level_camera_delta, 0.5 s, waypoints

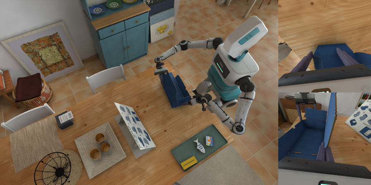R 231 1364 879, 24 44 -86, -96 0 -27, 3. L 429 1363 691, -32 89 34, -88 -14 -46, 105. Base. Camera 1429, -1 86 50, 100 1 0

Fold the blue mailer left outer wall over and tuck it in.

R500508499503501501497 L474483503460514514499 B500500500
